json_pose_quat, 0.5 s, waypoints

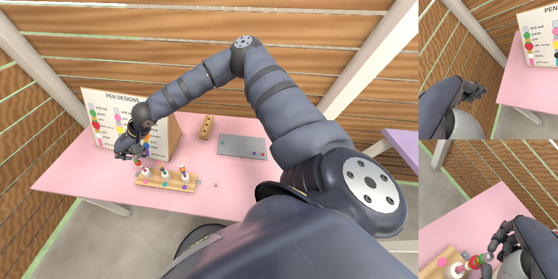R 499 39 158, 0 -1 -100, 43 90 0, 8, tips 17 30 106, 18 64 108, 7 43 74, -10 40 63, -22 39 58. L 444 354 442, 0 0 -100, -100 0 0, 96, tips 15 12 123, 21 -106 124, 4 -106 125, -13 -107 122, -28 -104 102. Base. Head -34 52. Camera 112 -42 625, 51 -35 -79, -56 -83 0
{"right": {"position": [0.499, 0.039, 0.158], "rotation": [0.002, 0.220, 0.975, -0.003], "gripper": 0.008, "thumb": [0.017, 0.030, 0.106], "index": [0.018, 0.064, 0.108], "middle": [0.007, 0.043, 0.074], "ring": [-0.010, 0.040, 0.063], "little": [-0.022, 0.039, 0.058]}, "left": {"position": [0.444, 0.354, 0.442], "rotation": [0.001, 0.707, -0.707, 0.000], "gripper": 0.096, "thumb": [0.015, 0.012, 0.123], "index": [0.021, -0.106, 0.124], "middle": [0.004, -0.106, 0.125], "ring": [-0.013, -0.107, 0.122], "little": [-0.028, -0.104, 0.102]}, "base": [0.000, 0.000, 0.000], "head": [-0.595, 0.904]}

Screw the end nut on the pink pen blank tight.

{"right": {"position": [0.501, 0.043, 0.158], "rotation": [0.002, -0.108, 0.994, -0.004], "gripper": 0.009, "middle": [0.007, 0.044, 0.074], "ring": [-0.010, 0.040, 0.066], "little": [-0.022, 0.039, 0.059]}, "left": {"position": [0.445, 0.353, 0.442]}, "base": [0.000, 0.000, 0.001]}
